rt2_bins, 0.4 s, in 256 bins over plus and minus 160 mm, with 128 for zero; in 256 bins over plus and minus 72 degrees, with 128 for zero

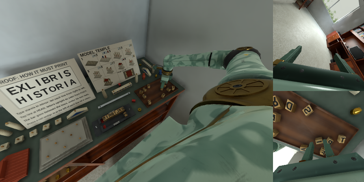R 377 -505 857, -1 0 -100, 56 -83 -1, 32. L -33 376 627, -91 34 -25, 10 75 65, 110. Base. Head -38 51. Camera 121 -47 1381, 49 -39 -78, -62 -79 0

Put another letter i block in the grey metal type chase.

0 128 127 127 128 128 128 181 128 128 128 128 128 128 0 128 128 128 128 128
